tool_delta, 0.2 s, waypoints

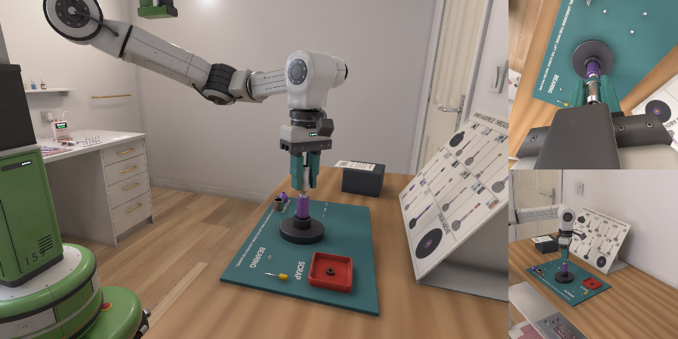R 105 212 588, 0 100 0, 93 0 38, 25. Base. Camera 340, 0 29 96, 100 0 0

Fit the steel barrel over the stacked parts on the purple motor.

R501500505500500500475 B500500500
